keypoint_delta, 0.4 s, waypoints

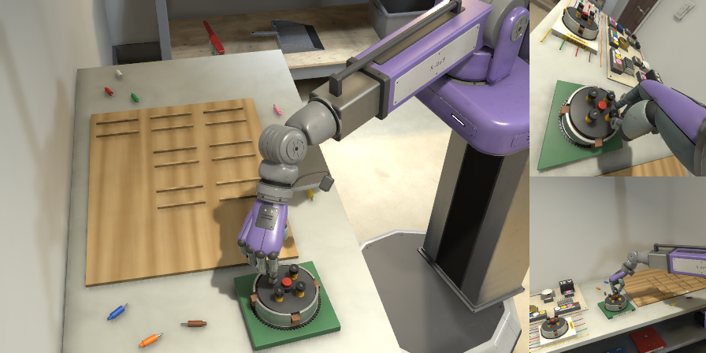R 13 901 752, 0 100 0, -30 0 -95, 0, tips 14 41 120, 24 64 123, 5 43 117, -8 28 65, -17 31 56. Base. Camera 1847, 0 67 74, 100 0 0

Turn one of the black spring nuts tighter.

R501500499505500498497500501t508538475i495471489m499491493r500500498l500500501 B500500500
